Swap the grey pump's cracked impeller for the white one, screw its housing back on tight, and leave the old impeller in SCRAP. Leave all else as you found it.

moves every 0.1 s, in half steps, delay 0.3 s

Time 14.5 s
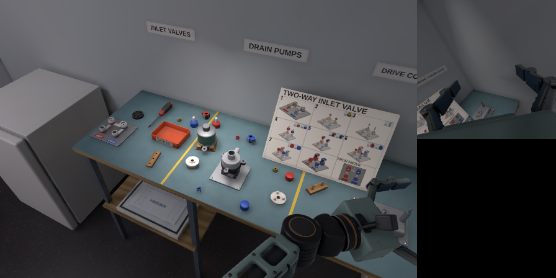C542 R606622323598507519518512402138e474610249

hold
R498500504498500499500
R495496515495496497500
R489492537486490493500
R480488564477482487500
R469488592468476483500
R453492615458470477500e505498522
R438500637449462473500e507496523
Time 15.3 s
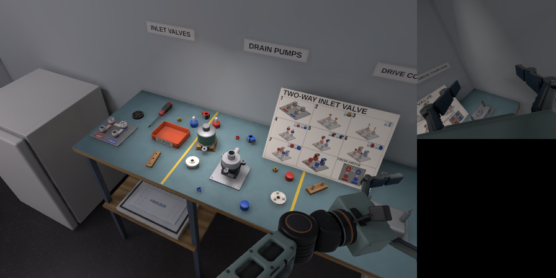C542 R604621329597505523523504403138e474610250

R419514654441456469500e503500530
R399532669434450466500e503502535
R378556674428446461500e506504538
R361578668424442459500e507504541
R340602661422436455500
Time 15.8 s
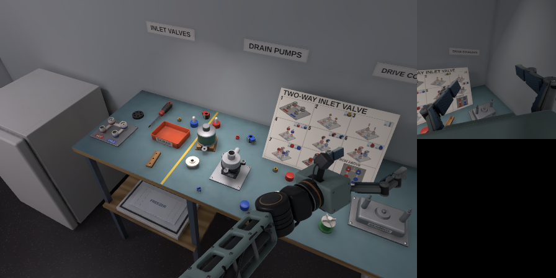C542 R588621364585500553547455424138e476609257

R329618637422434454500
R318634614420430450500
R317638585423428447500
R322638556428426447500e541474535
R330630529434426448500e541476535
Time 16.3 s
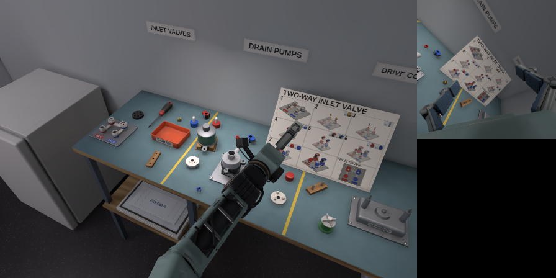C542 R549647406550523583537407503138e476612269

R345618507440428449500e540480537
R359602492445428449500e538484536
R380580482452430452500e537486533
R396560476458434453500e535488533
R417540478467440458500e533488529
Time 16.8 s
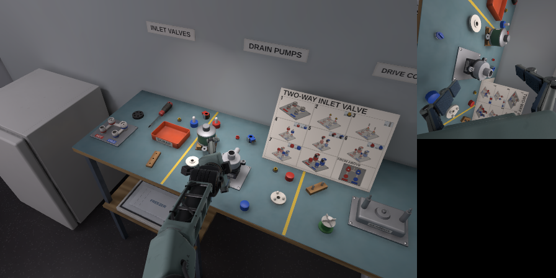C542 R505682417517560578468428562138e482611278

R432522480474446461500e528490525
R448510484480452464500e525494521
R457500488484458468500e523494518
R468492493489464472500e519496516
R478488496493472477500e516496512
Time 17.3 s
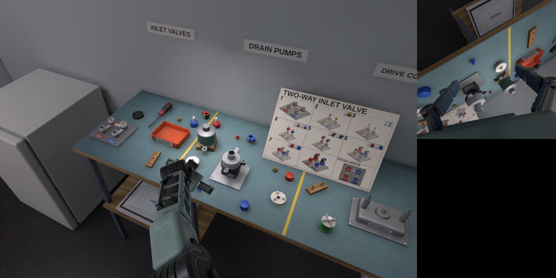C542 R481694412508578562415473545138e489609286

R483490498495478482500e514498509
R488490501497484488500e510498507
R493492501499490493500
R498496499499496497500
hold
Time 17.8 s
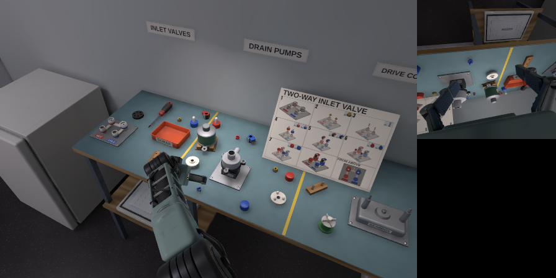C542 R474692410510581558402498520138e493609290

hold
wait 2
B501502499
B502504499
B504507498
B506510497
